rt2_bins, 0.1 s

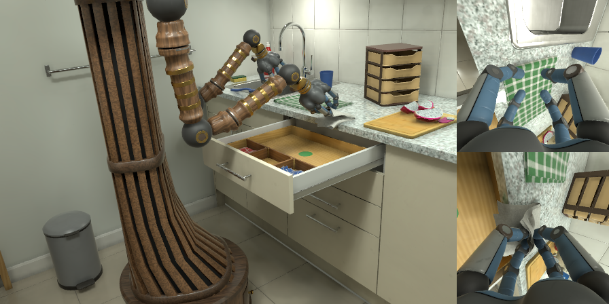R 698 -4 961, 70 32 -63, 70 -45 55, 7, tips 0 -15 177, 10 0 176, 2 12 176, -11 -3 176. L 588 407 1013, 52 24 -82, 23 89 40, 55, tips 0 37 179, 37 0 179, 0 -38 179, -38 0 179. Base. Camera 108 -1552 1413, 9 93 -35, 99 -12 -8

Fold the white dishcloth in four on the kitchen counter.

0 125 127 125 130 124 130 255 128 127 128 129 128 129 128 129 129 127 128 129 128 128 128 128 128 128 183 128 128 128 128 128 128 128 128 128 128 128 128 128 128 128
